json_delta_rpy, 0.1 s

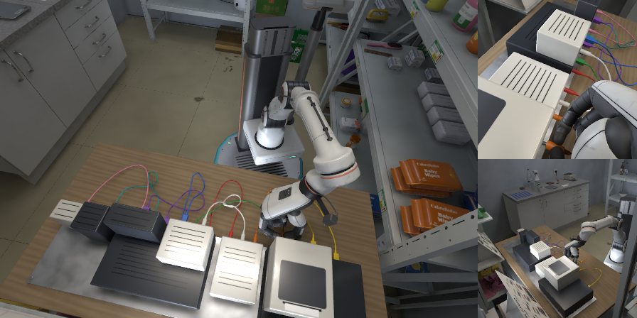R 693 -220 102, 39 12 -91, -40 -87 -28, 0, tips 24 53 155, 27 78 158, 9 64 89, -15 62 79, -32 60 72. Base. Camera 854 -434 810, -54 18 -82, 24 97 5

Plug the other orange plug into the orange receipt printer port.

{"arm": {"position": {"x": 0.4, "y": -0.2, "z": 0.5}}}
